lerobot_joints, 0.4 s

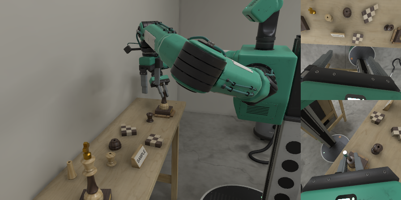R joints 88 31 -92 89 -47 81 -85, 530 -39 122, -53 47 -71, 67 74 0, 20. L joints 138 64 -115 118 117 -98 52, 449 326 294, 0 0 -100, 0 -100 0, 110. Torso joints 589. Camera 105 1088 553, 39 -85 -36, -91 -41 -2
{"right_j1.pos": 87.7, "right_j2.pos": 31.2, "right_j3.pos": -92.2, "right_j4.pos": 88.9, "right_j5.pos": -47.1, "right_j6.pos": 80.7, "right_j7.pos": -85.3, "right_grip.pos": 18, "left_j1.pos": 138.0, "left_j2.pos": 63.8, "left_j3.pos": -114.7, "left_j4.pos": 118.3, "left_j5.pos": 116.6, "left_j6.pos": -97.5, "left_j7.pos": 51.8, "left_grip.pos": 100, "t1.pos": 588.6}

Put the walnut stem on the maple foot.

{"right_j1.pos": 87.5, "right_j2.pos": 31.2, "right_j3.pos": -92.2, "right_j4.pos": 88.8, "right_j5.pos": -47.2, "right_j6.pos": 80.6, "right_j7.pos": -85.4, "right_grip.pos": 45, "left_j1.pos": 138.0, "left_j2.pos": 63.8, "left_j3.pos": -114.7, "left_j4.pos": 118.3, "left_j5.pos": 116.6, "left_j6.pos": -97.5, "left_j7.pos": 51.7, "left_grip.pos": 69, "t1.pos": 588.1}
